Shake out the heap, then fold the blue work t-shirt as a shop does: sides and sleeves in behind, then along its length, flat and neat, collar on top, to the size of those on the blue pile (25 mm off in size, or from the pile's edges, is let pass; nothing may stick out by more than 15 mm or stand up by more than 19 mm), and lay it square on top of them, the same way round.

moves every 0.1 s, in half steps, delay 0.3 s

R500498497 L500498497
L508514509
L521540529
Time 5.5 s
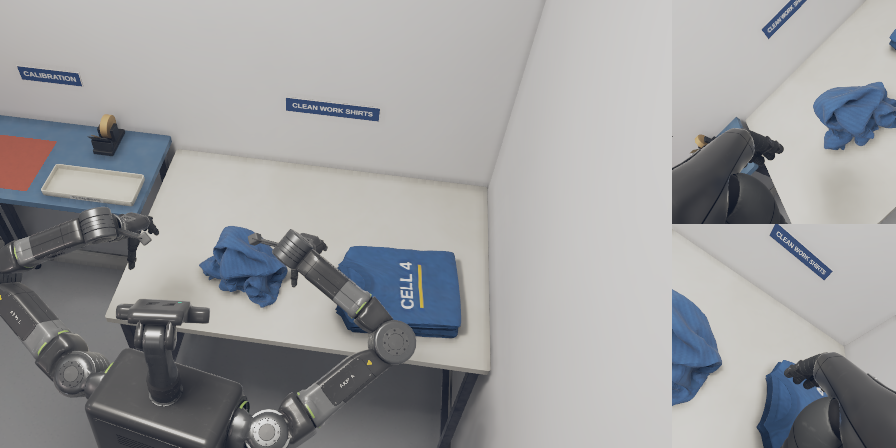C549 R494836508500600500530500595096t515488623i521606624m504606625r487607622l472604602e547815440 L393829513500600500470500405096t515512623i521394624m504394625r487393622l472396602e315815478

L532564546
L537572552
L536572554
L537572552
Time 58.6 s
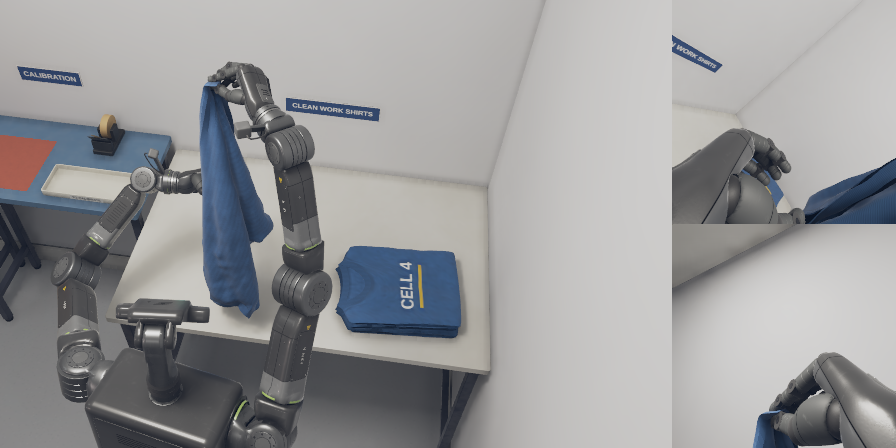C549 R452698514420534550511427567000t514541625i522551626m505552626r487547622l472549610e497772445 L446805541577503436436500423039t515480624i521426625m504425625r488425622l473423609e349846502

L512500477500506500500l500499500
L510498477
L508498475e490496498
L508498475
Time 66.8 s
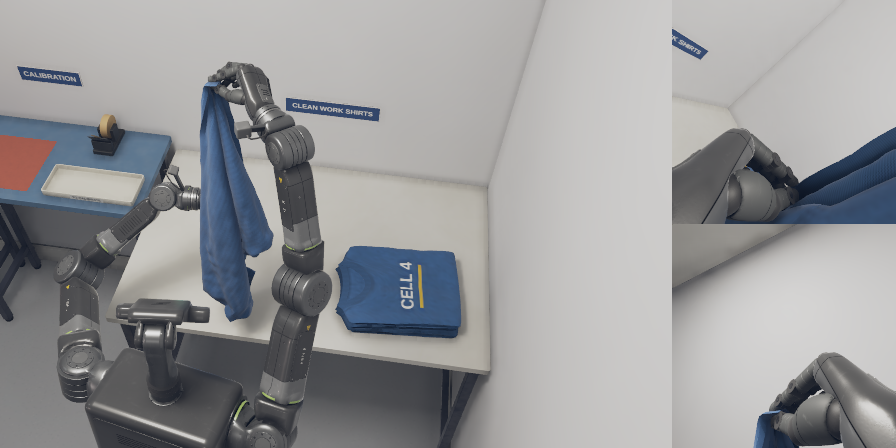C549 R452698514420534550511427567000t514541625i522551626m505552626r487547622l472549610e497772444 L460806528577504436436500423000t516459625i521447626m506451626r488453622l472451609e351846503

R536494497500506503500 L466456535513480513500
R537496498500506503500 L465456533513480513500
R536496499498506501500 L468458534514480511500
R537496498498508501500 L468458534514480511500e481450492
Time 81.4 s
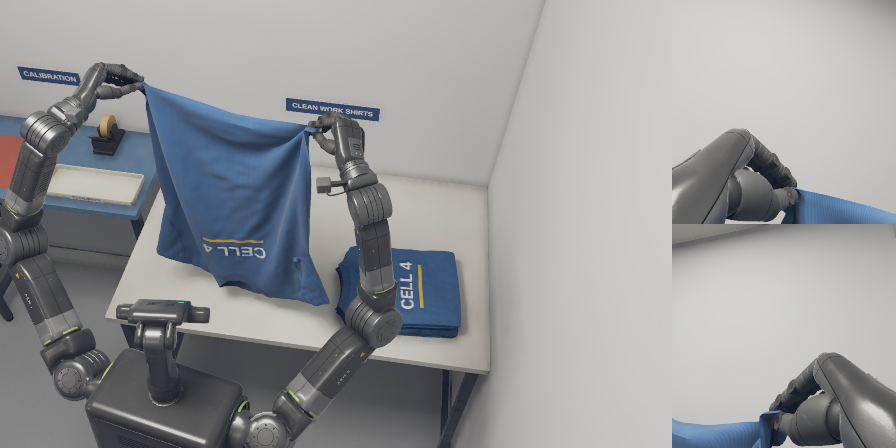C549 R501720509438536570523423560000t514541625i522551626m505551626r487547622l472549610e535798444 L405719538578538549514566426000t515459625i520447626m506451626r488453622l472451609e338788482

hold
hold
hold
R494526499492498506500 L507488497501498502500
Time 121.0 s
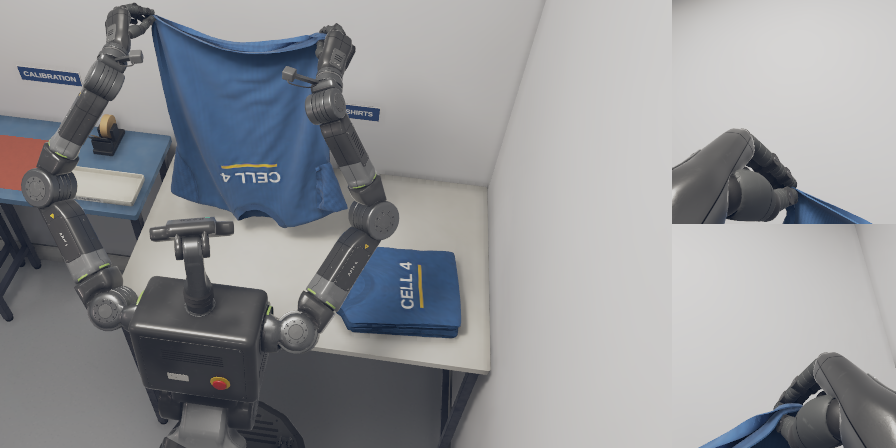C549 R503719589472528592551423539000t512542622i517553625m504554626r488547622l473549610e537793513 L399719603550528582539577450000t515459625i520447626m506452625r488453622l472451609e343787524

R500500497e512494496 Le486490496
Re513494494 L499500498e485486494
Re515492493 Le482484494
Re517488492 Le481480492
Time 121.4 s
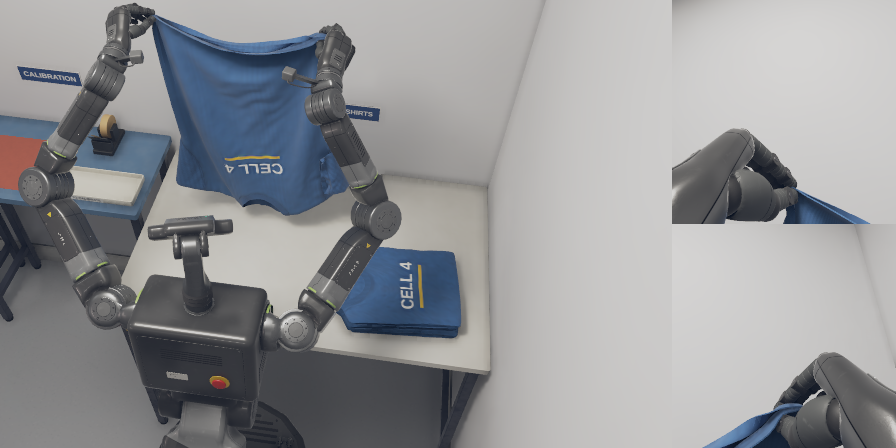C549 R503719589472528592551423538000t512542622i517553625m504554626r488547622l473549610e538792513 L399719602550528582539577450000t515459625i520447626m506452625r488453622l472451609e342785523

Re520486489 Le478480492
Re520486489 Le480480491
Re517486489 Le481478492
Re517486489 Le481478492
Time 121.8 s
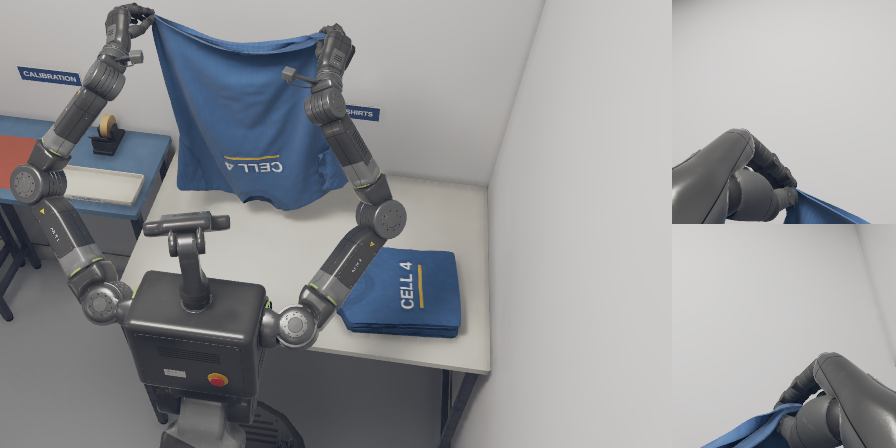C549 R503719589472528592551423538000t512542622i517553625m504554626r488547622l473549610e541791511 L399719603550528582540577450000t515459625i520447626m506452625r488453622l472451609e338782522

Re517484489 Le481476492
Re518484488 Le481476492
Re518484488 Le481476492
R502498496e518482488 Le482474491
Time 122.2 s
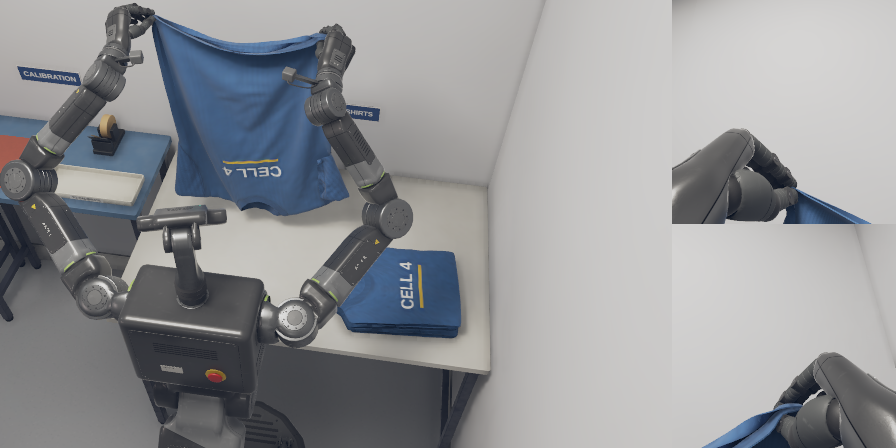C549 R503719589472528592551423538000t512542622i517553625m504554626r488547622l473549610e545788509 L399719603550528582540577450000t515459625i520447626m506452625r488453622l472451609e335778520

R502498496e516482487 Le482474491
Re514484489 Le485478494
Re511484491 L502496496e488480494
R500496497e509486492 Le489482496
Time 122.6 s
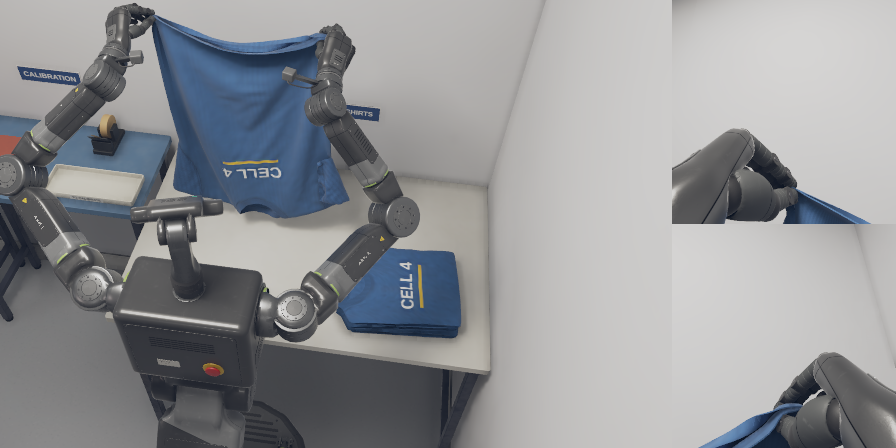C549 R503719589472528592551423538000t512542622i517553625m504554626r488547622l473549610e548785507 L399719603550528582540577450000t515459625i520447626m506452625r488453622l472451609e331773519

Re508488494 L499496496e490484498
Re508488494 Le493486498
Re506490495 L499496496e493490498
R499496496 Le496492498
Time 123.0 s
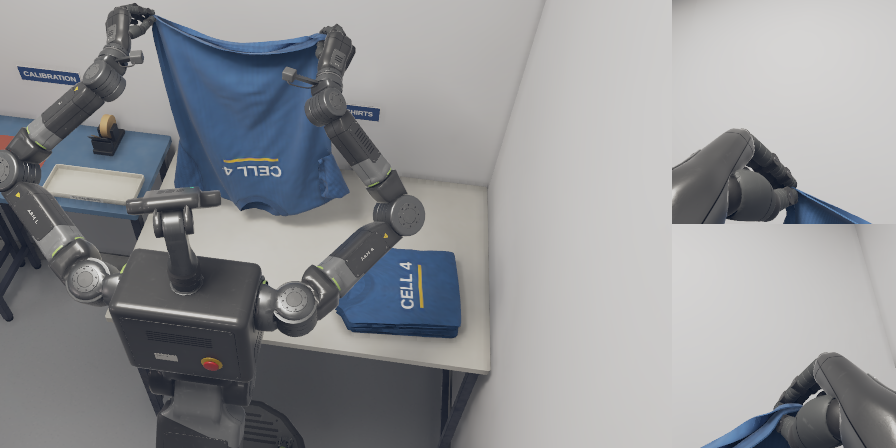C549 R503719589473528592551423539000t512542622i517553625m504554626r488547622l473549610e550782505 L399719603550528582539577450000t515459625i520447626m506452625r488453622l472451609e328769518

hold
hold
hold
hold
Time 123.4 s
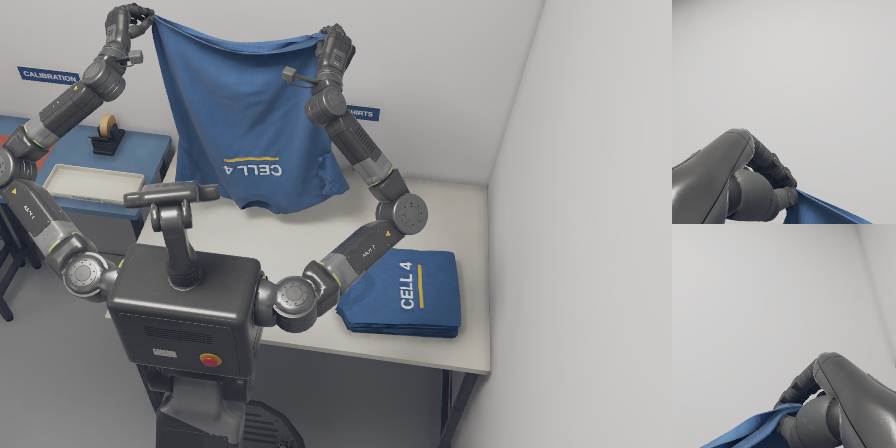C549 R503719589472528592551423539000t512542622i517553625m504554626r488547622l473549610e552780504 L399719602550528582539577450000t515459625i520447626m506452625r488453622l472451609e327767517

hold
hold
hold
hold
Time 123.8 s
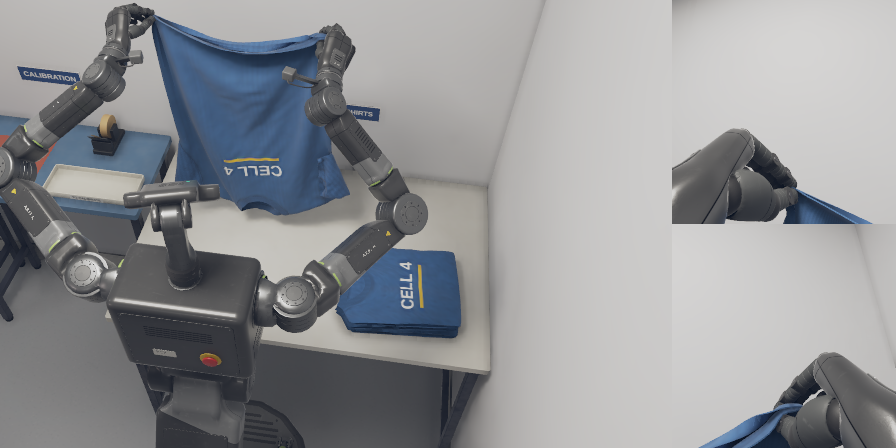C549 R503719589472528592551423539000t512542622i517553625m504554626r488547622l473549610e552780504 L399719602550528582539577450000t515459625i520447626m506452625r488453622l472451609e327767517

hold
hold
hold
hold
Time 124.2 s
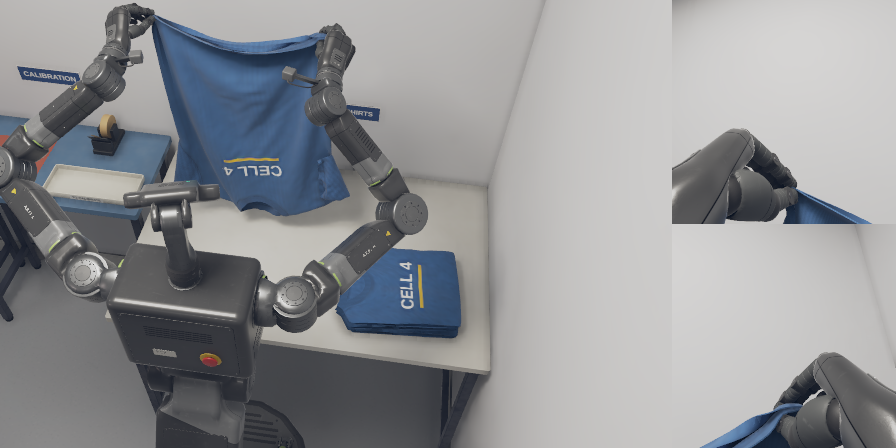C549 R503719589472528592551423539000t512542622i517553625m504554626r488547622l473549610e552780504 L399719602550528582539577450000t515459625i520447626m506452625r488453622l472451609e327767517

hold
hold
hold
hold
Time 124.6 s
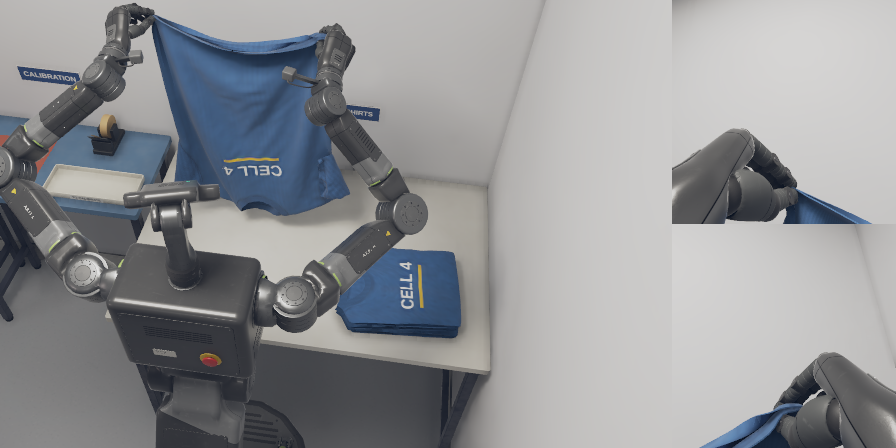C549 R503719589472528592551423539000t512542622i517553625m504554626r488547622l473549610e552780504 L399719602550528582539577450000t515459625i520447626m506452625r488453622l472451609e327767517

hold
hold
hold
hold
hold
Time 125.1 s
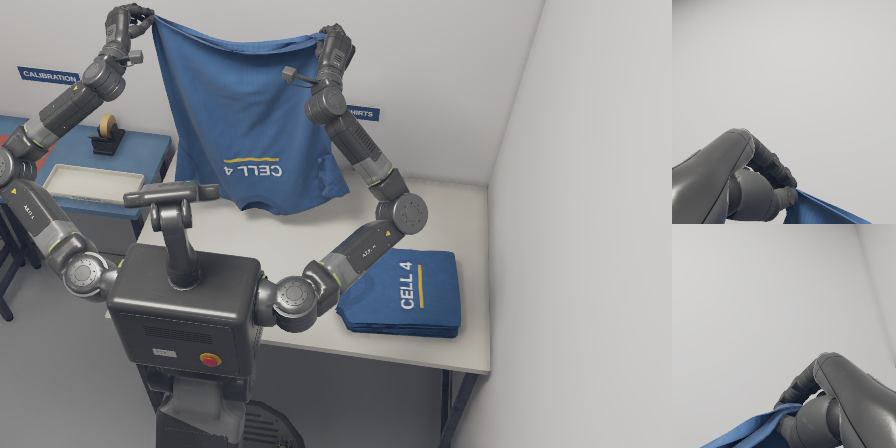C549 R503719589472528592551423539000t512542622i517553625m504554626r488547622l473549610e552780504 L399719602550528582539577450000t515459625i520447626m506452625r488453622l472451609e327767517

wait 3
R503500503 L503498503
R511510540501504504500 L509508539500496497500
R520520576502508509500 L517520579501494492500
R522526590502508509500 L520526592500492490500e549512548
R517522579502506506500e488484507 L517522579501494492500e543504537
R512516560502506506500e505440481 L515514560501494494500e538504531
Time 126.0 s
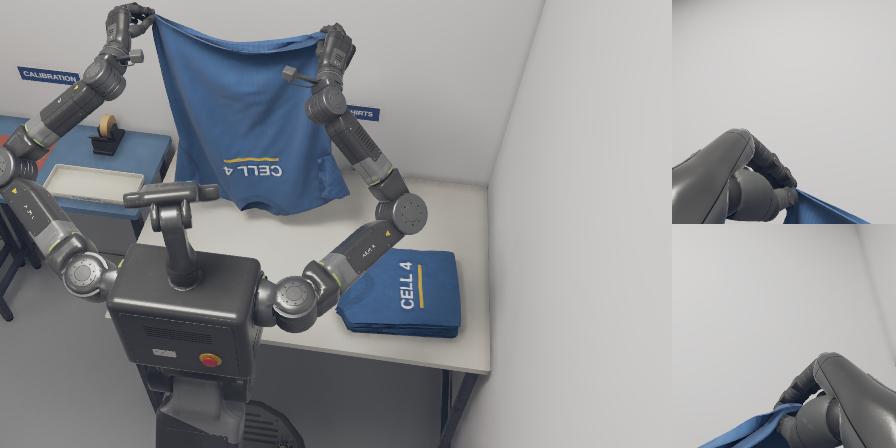C549 R503719590472528592551423538000t512542622i517553625m504554626r488547622l473549610e551780505 L399719603550528582540577450000t515459625i520447626m506452625r488453622l472451609e328767518

R512510547504506505500e509404464 L511510548501494494500e537510529
R514508543502506506500e498392463 L510508544501494494500e541506528
R517510546502506506500e479388468 L511510548501494494500
R516512551502506506500e461392475 L512514552501494494500
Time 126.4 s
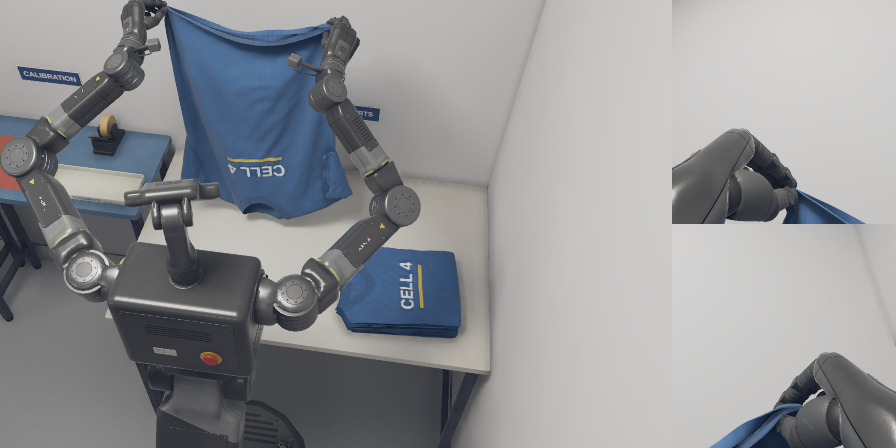C549 R507725608476526594557426535000t512542622i517553625m504554626r488547622l473549610e548777507 L403724622547525584546575452000t515459625i520447626m506452625r488453622l472451609e337769526

R517514553501506504500e445400486 L511514555501496494500
R520518566501506507500e423414503 L513518567502494493500
R525518578502508509500e410448532 L517518581501492492500
R526520589502510509500e411496562 L522522593501490492500
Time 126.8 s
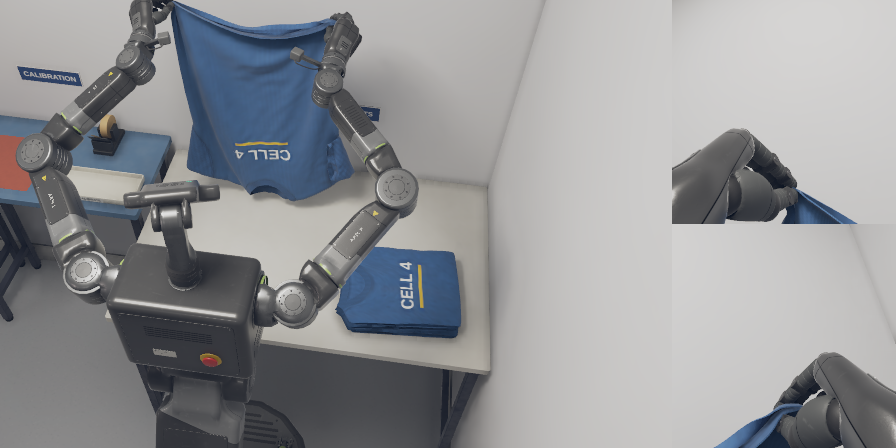C549 R509726616478523595560427532000t512542622i517553625m504554626r488547622l473549610e545757501 L405726629545524586550573453000t515459625i520447626m506452625r488453622l472451609e344770531

R527524597502510509500e415538579 L522522598501490489500
R524532586499508508500 L521530586501494492500
R515546550495500507500 L512542550495502497500
R504556512490492503500 L499550511490508500500
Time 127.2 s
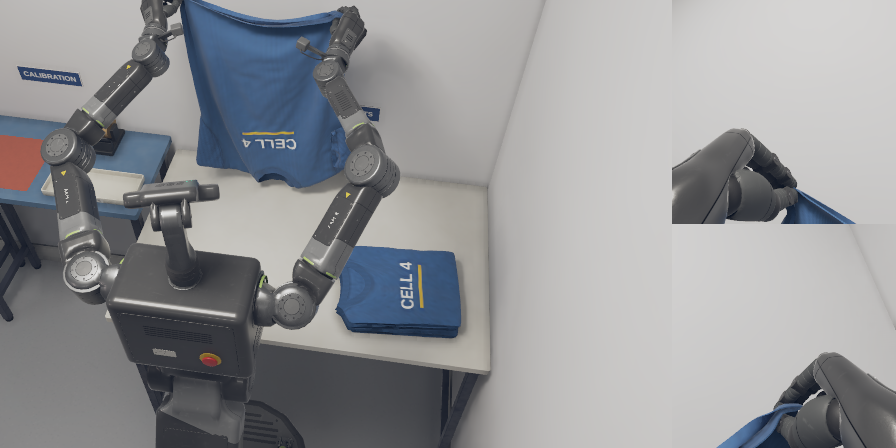C549 R514730632481521596565430528000t512542622i517553625m504554626r488547622l473549610e530747505 L408730646542521588556570456000t515459625i520447626m506452625r488453622l472451609e357771537

R500560487487486503500 L491554486486512501500
R498564476484484500500e548524489 L493558475485516504500
R498574456481480495500e583538472 L490568456483522508500e421520482
R496582434478474492500e600536452 L488582435480526514500e395518469
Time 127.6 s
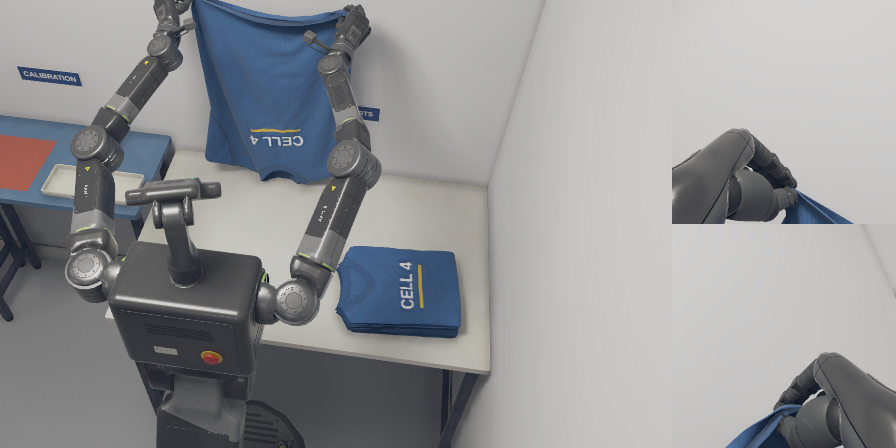C549 R517737645482522596568433529000t512542622i517553625m504554626r488547622l473549610e524754514 L412738659542522588558568455000t515459625i520447626m506452625r488453622l472451609e368774541

R494582417477470490500e602530438 L487584418479528515500e385512457
R492582411477470490500e588528437 L487584410477530516500e398508451
R491582409476470489500e577532440 L487582410479530515500e409500448
R491584412474470490500e566530441 L486584413480530516500
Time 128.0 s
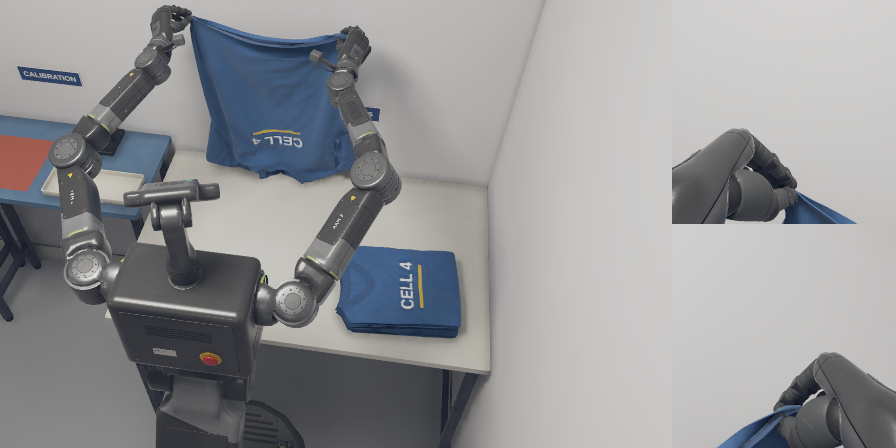C549 R516753637470535589562436546000t512542622i517553625m504554626r488547622l473549610e538759508 L410752651552534578548564440000t515458625i520447626m506452625r488453622l472451609e354778537

R490586415474470490500e553516442 L488586415480530516500
R492588417474470490500e542502443 L486586416477532516500
R490586415476470489500e530486445 L488584415477532516500
R491576422477472490500e518476452 L488576422479528515500
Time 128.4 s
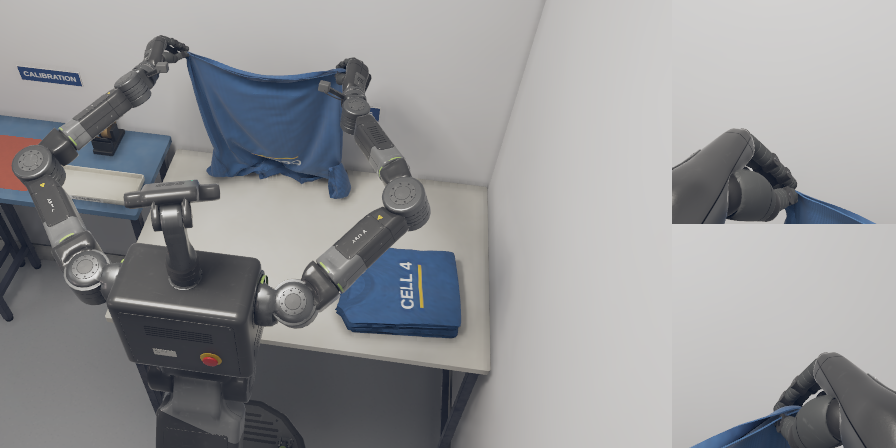C549 R514767622458548577549441564000t512542622i517553625m504554626r488547622l473549610e554764496 L408767636560548564532559426000t515458625i520447626m506452625r488453622l472451609e335779528

R493558441484478493500 L491556441486520511500
R495536463489486496500 L495534463491514508500
R494526474492490496500 L498524476494510505500
R494522477493492498500 L500524477494508505500
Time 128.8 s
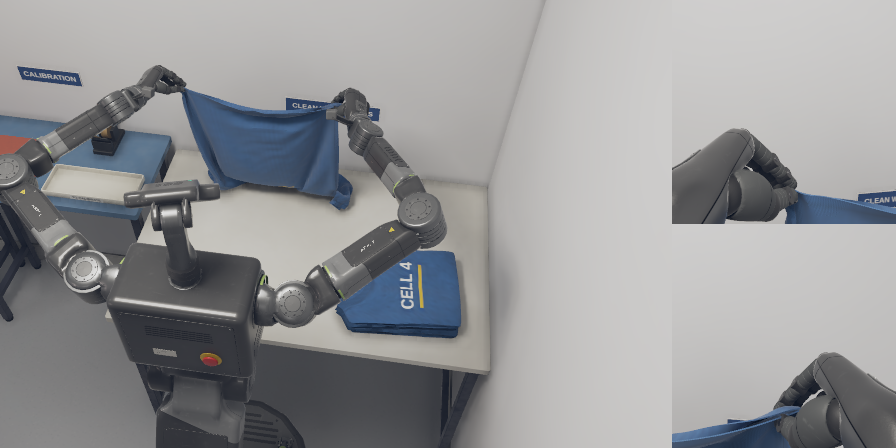C549 R512785606449562559532450580000t512543622i517553625m504554626r488547622l473549610e561764485 L406784620565562544510550414000t515458625i520447626m506451626r488453622l472451609e324777518

R495522475493492498500 L497522474494508505500
R496524473492490496500e487468493 L496520473494508505500
R496522473493492495500e491474495 L497520471494510505500
R495530468492492496500e518526488 L496528467494508505500
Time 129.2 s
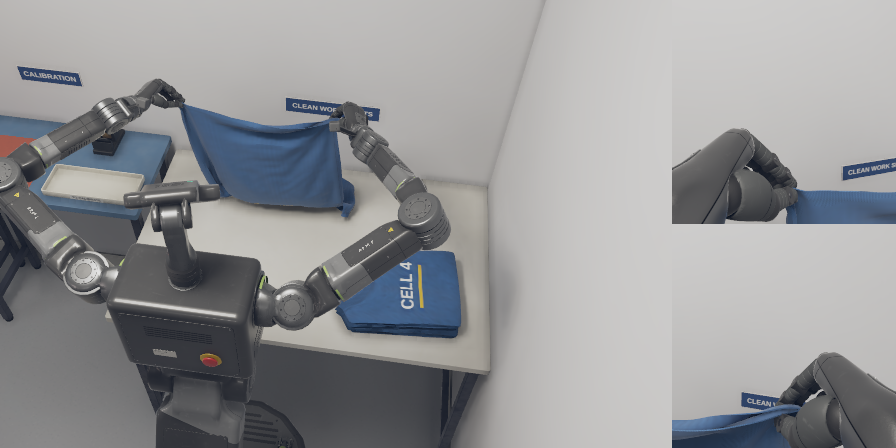C549 R511793598445568549522455587000t512543622i517553625m504554626r488547622l473549610e560760482 L405793612565568533499545411000t515458625i520447626m506451626r488453622l472451609e322776515

R494538461491490495500e536558481 L495536463492510506500
R495542455491490495500e539568479 L496540457491510508500
R494544448489488493500e532560476 L497544451490510510500
R491558438485486491500e531564472 L495558437489512512500
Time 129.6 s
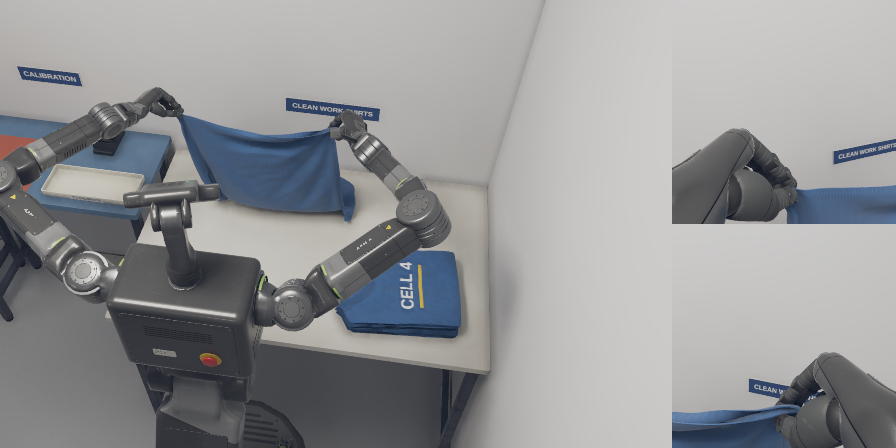C549 R510797594445571544517459589000t512543622i517553625m504554626r488547622l473549610e560757480 L404797608565571528493541409000t515458625i520447626m506451626r488453622l472451609e319777513

R489570426483484488500e529564469 L490570428486516514500
R488574422483484488500 L490574424486518514500
R488574422483484488500 L492576424485518517500
R488576425481482489500e516540472 L492578424485516517500
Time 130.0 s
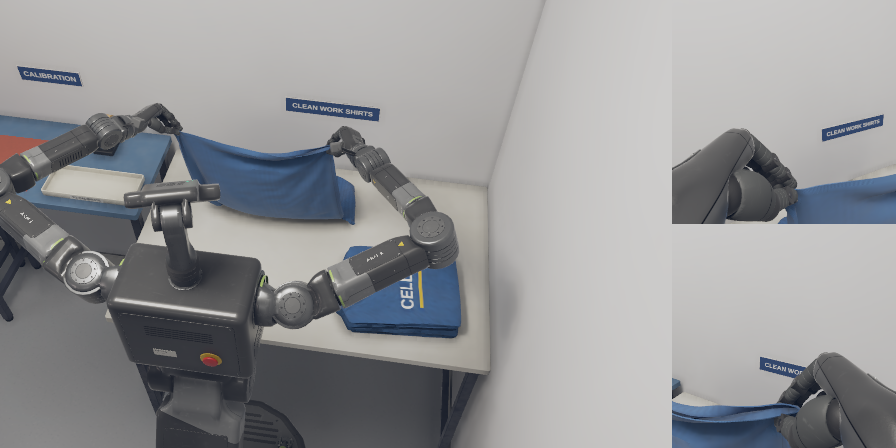C549 R509806586445576535510465593000t512543622i517553625m504554626r488547622l473549610e567770475 L403806599562576520486535408000t515458625i520447626m506451626r488453622l472451609e316779509

R488576425481482489500 L492574424484516515500
R491576425481482489500 L492574424484516515500
R488574425483484488500 L494574425486518514500
R488574425483484488500 L492576424486518514500
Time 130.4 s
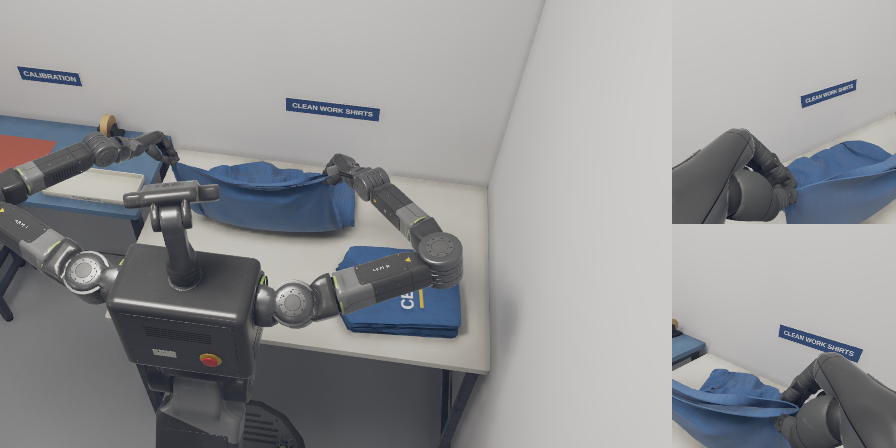C549 R507820571448583520498475597000t512543622i517554625m504554626r488547622l473549610e571778469 L401820585555583506473525407000t515458625i520447626m506451626r488453622l472451609e312783503

R488576425483484488500 L492576424484516515500
R488576425481482489500 L492576424484516515500
R490564436484486490500 L495562437487514513500
R495536463491492495500 L497538461
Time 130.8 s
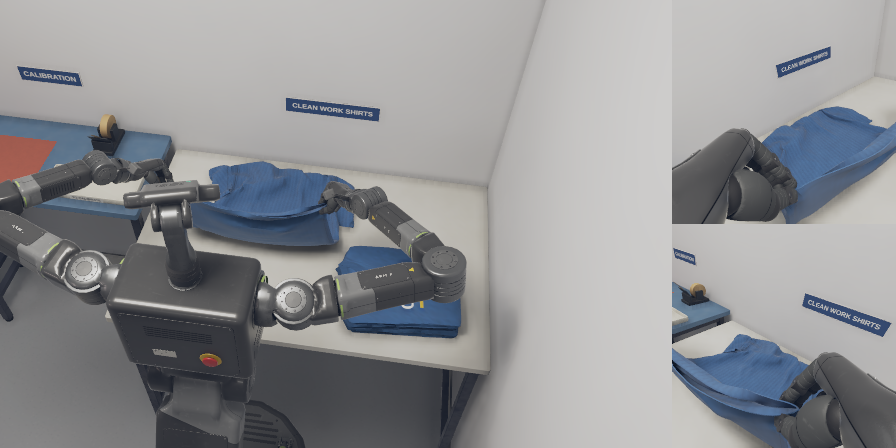C549 R505837554453588503484489598000t512543622i517554625m504554626r488547622l473549610e573784464 L399837568546588491459511409000t515458625i520447626m506451626r488453622l472451609e309786499

hold
R500498500
hold
hold
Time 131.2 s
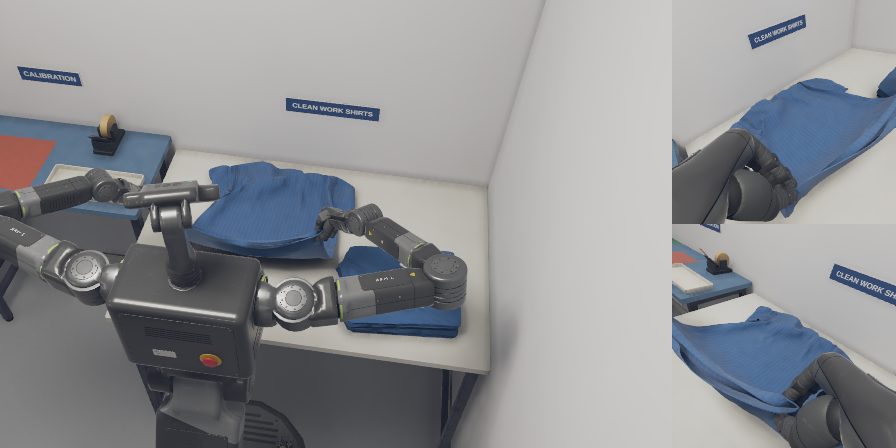C549 R503849543459591490476499597000t512543622i517554625m504554626r488547622l473549610e574786462 L398849557537591480451501413000t515458625i520447626m506451626r488453622l472451609e308789497

hold
L501498502
R498498501 L500498503
L500498503
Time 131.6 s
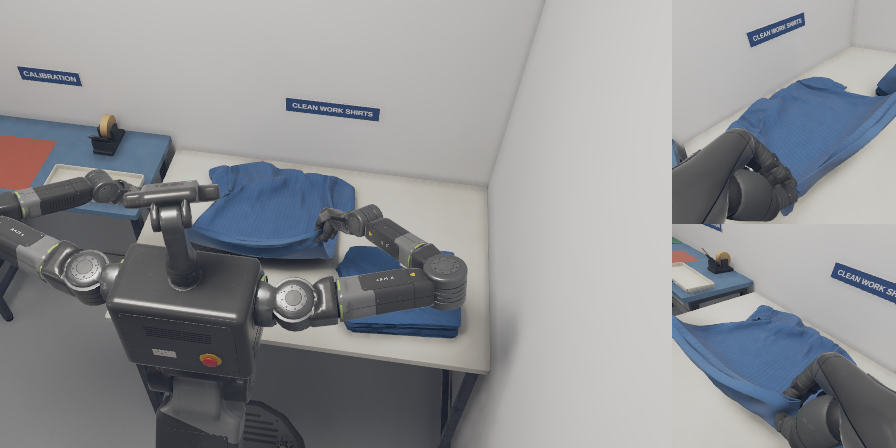C549 R503850542459591490475500597000t512543622i517554625m504554626r488547622l473549610e574786462 L397850556537591480451500413000t515458625i520447626m506451626r488453622l472451609e308789497

hold
hold
hold
hold
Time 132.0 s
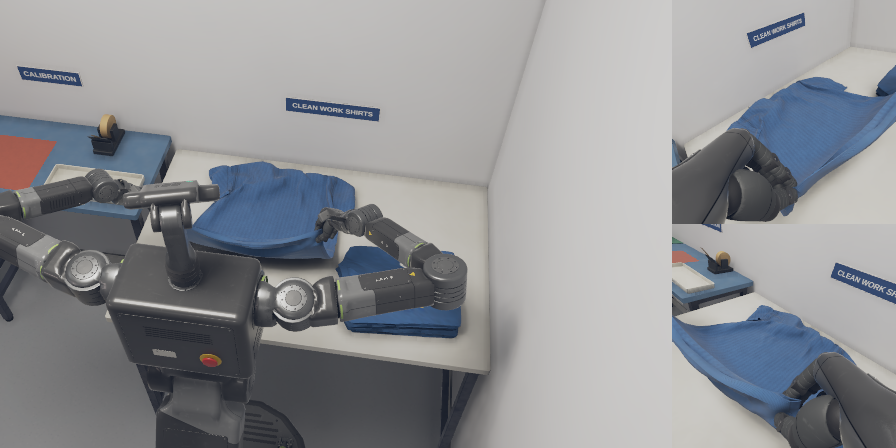C549 R503850542459591490475500597000t512543622i517554625m504554626r488547622l473549610e574786462 L398850556537591480451500413000t515458625i520447626m506451626r488453622l472451609e308789497

hold
hold
hold
hold
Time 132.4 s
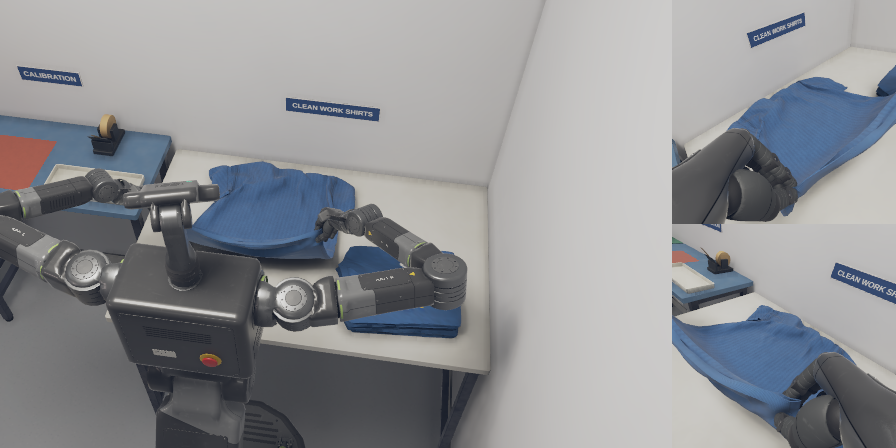C549 R503850542459591490475500597000t512543622i517554625m504554626r488547622l473549610e573786462 L398850557537591480451500413000t515458625i520447626m506451626r488453622l472451609e308789497

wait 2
R498518481496498495500 L498518481498502504500e500496497
R494538461494496492500 L497540461496504511500
R493554447491496489500e504522486 L496554447496504514500
R493554447493496488500 L494552445496504514500e495512494
R493554447493496488500e504518492 L494554445494504512500e497508497
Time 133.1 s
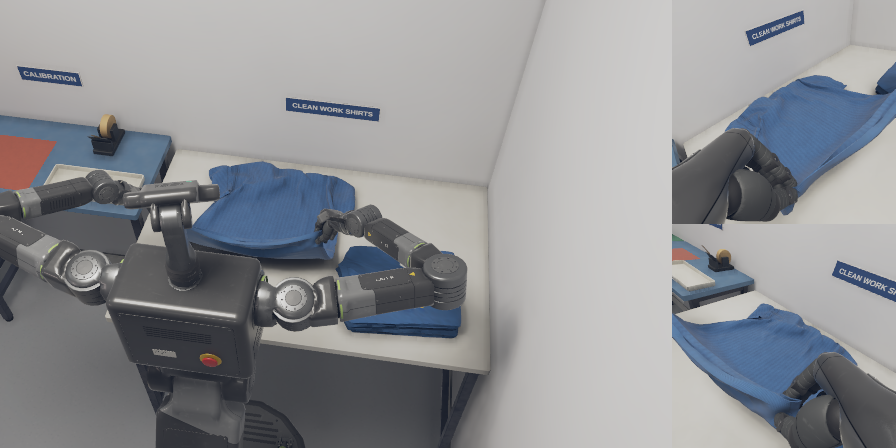C549 R503850542460591489475500597000t512543622i517554625m504554626r488547622l473549610e574786462 L397850556536591479451500413000t515458625i520447626m506451626r488453622l472451609e308789497

R491550448494496489500 L496550447494504512500
R493554449491496489500 L494556448494504512500
R493552449493496488500 L494554448496504514500
R493552449493496488500e499520498 L496554447496504514500
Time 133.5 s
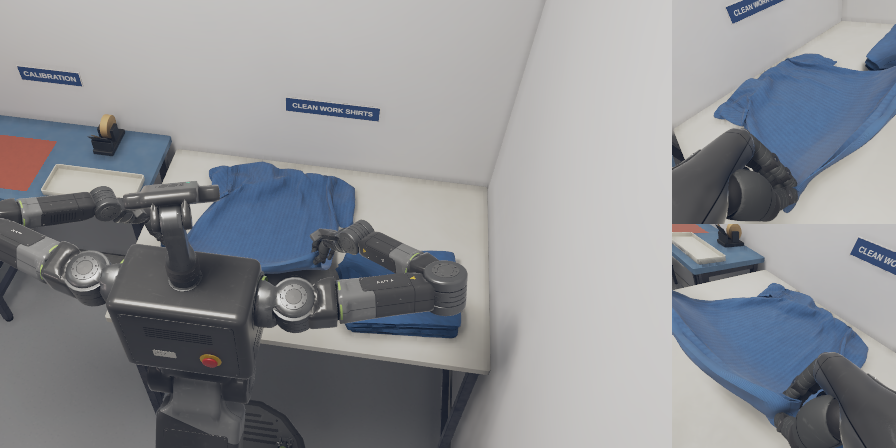C549 R502861531467593484472507596000t512543622i517554625m504554626r488547622l473549610e574789460 L396861546528593476449493414000t515458625i520447626m506451626r488453622l472451609e307790496

R491554448494496489500 L497552448494504512500
R494554448491496489500 L496554447494504512500
R493552449491496489500 L494550448496504511500
R493544449492498491500 L494544448496504511500
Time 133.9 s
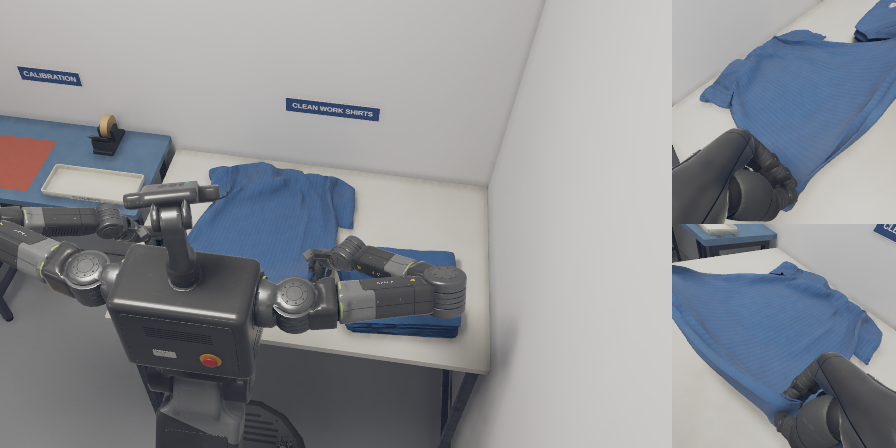C549 R501873520475594478471515594000t512543622i517554625m504554626r488547622l473549610e574793460 L395873534518594472448485416000t515458625i520447626m506451626r488453622l472451609e308792496

R493538449494498492500 L495538450495504509500
R493532449495498494500 L495532450495502507500
R494532448493498495500 L494532448495502507500
R491530448493498495500 L494532448495502507500
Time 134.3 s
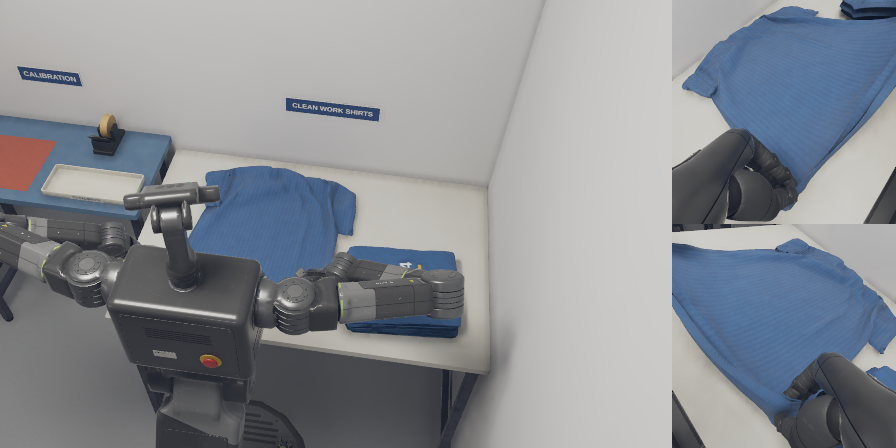C549 R499882510482594472470521593000t512543622i517554625m504554626r488547622l473549610e574796461 L393882524510594469447479418000t515458625i520447626m506451626r488453622l472451609e308796497

R493532449492498493500e501520494 L494532448496502508500
R493532449492498493500e498524494 L495532450495502507500e502522496
R493530454493498495500e498524494 L496528454495502507500e501526492
R495520468 L498520468
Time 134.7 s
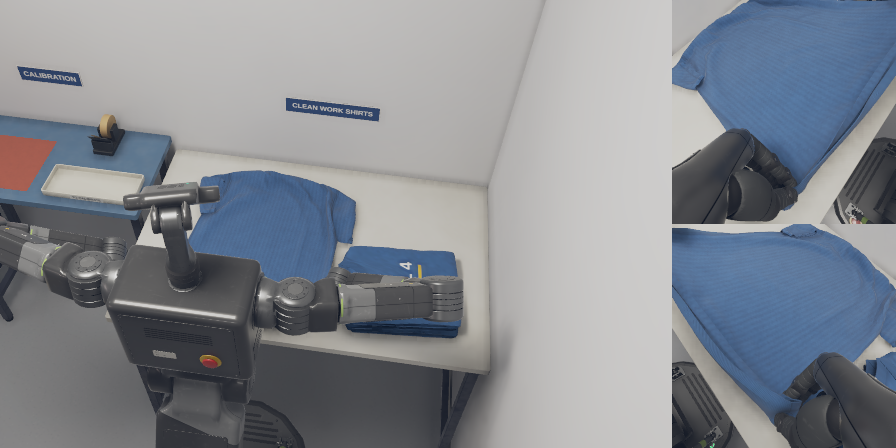C549 R498888500485594469470526592000t512543622i517554625m504554626r488547622l473549610e574799460 L392889514506594466447474419000t515458625i520447626m506451626r488453622l472451609e308799496

hold
hold
hold
R501498502499500498500
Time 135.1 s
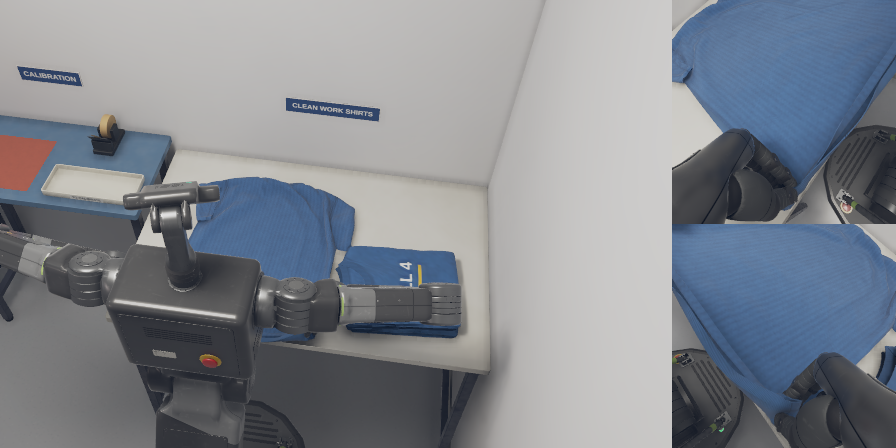C549 R497893493488593465469530590000t512543622i517554625m504554626r488547622l473549610e573803459 L391893507502593463447470421000t515458625i520447626m506451626r488453622l472451609e308803495

hold
hold
hold
hold
hold
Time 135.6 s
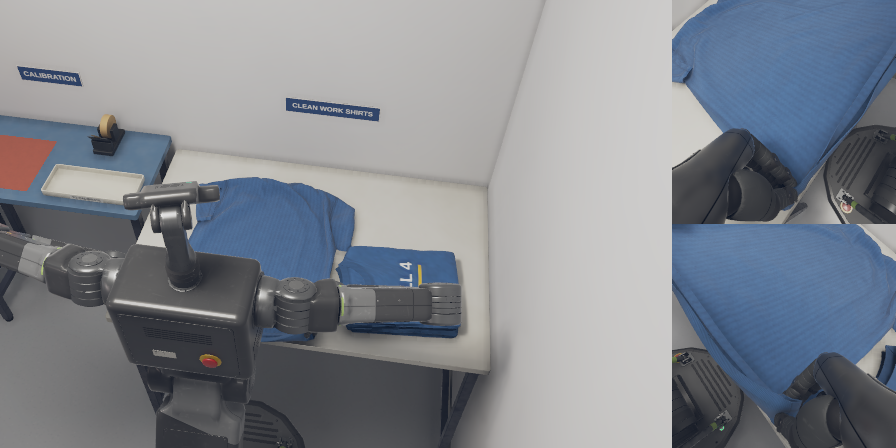C549 R497893492489593465470530590000t512543622i517554625m504554626r488547622l473549610e573803459 L391893506502593463447470421000t515458625i520447626m506451626r488453622l472451609e308803495

hold
Re500508490
Re501514482
Re499516480
Re499516480
Re499516480
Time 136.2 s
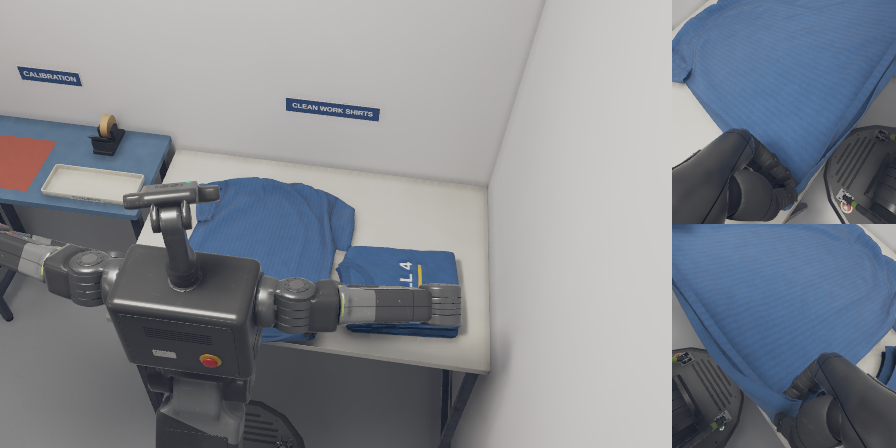C549 R497893492489593465470530590000t512543622i517554625m504554626r488547622l473549610e573803459 L391893506502593463447470421000t515458625i520447626m506451626r488453622l472451609e308803495

Re499516480
Re498516481
Re498516481
R501500502e498516481
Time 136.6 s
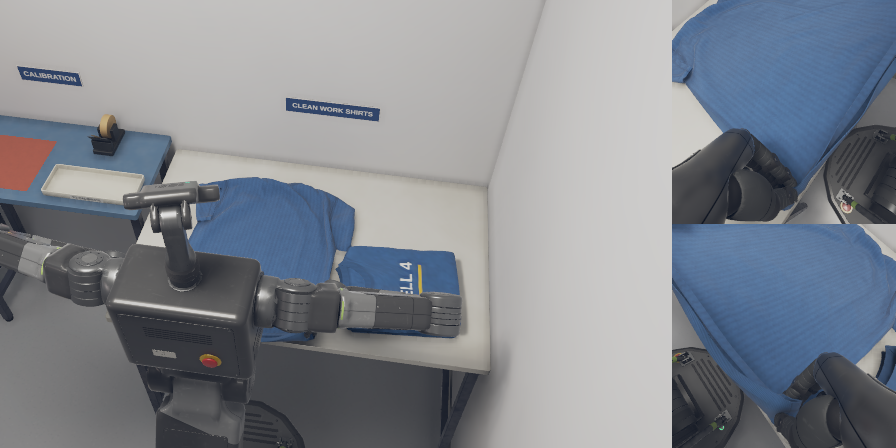C549 R497893492489593465470531590000t512543622i517554625m504554626r488547622l473549610e573806455 L391893506502593463447470421000t515458625i520447626m506451626r488453622l472451609e308803495

Re498516481
Re498516478
hold
Re495518481
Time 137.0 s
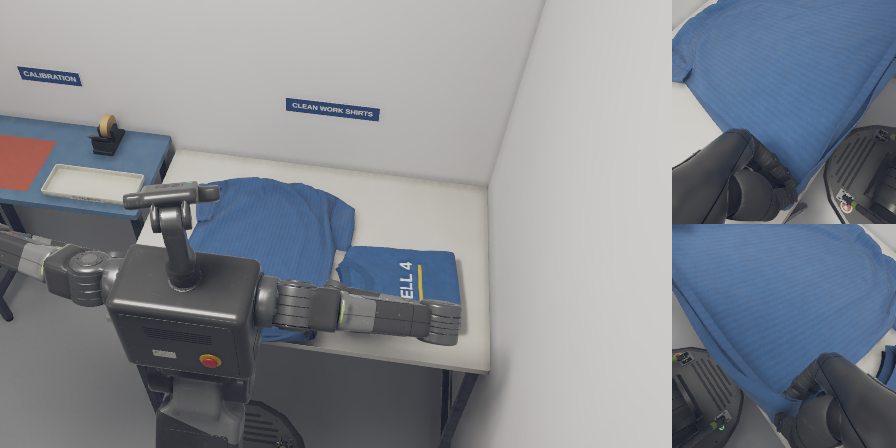C549 R497893492489593465470531590000t512543622i517554625m504554626r488547622l473549610e573810451 L391893506502593463447470421000t515458625i520447626m506451626r488453622l472451609e308803495

Re495520478
Re493524475
Re492522478
Re491522476
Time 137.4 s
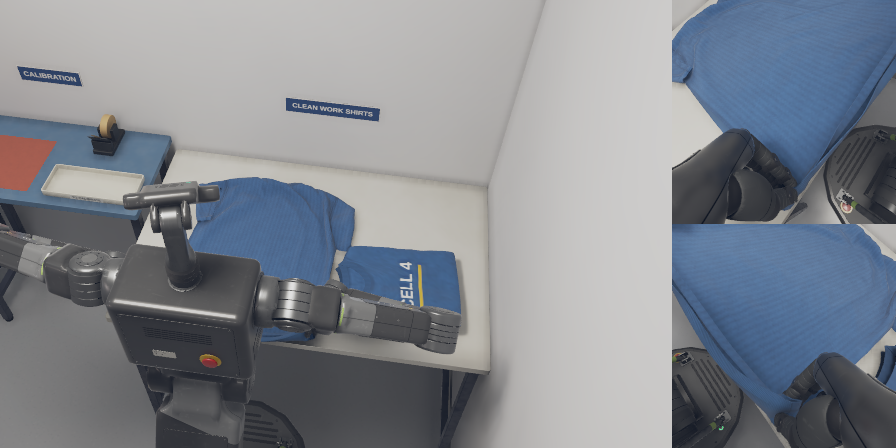C549 R497893492489593465470530590000t512543622i517554625m504554626r488547622l473549610e572812448 L391893506502593463447470421000t515458625i520447626m506451626r488453622l472451609e308803495

Re490526475
Re489528470
R498500501e485534469
Re482536465
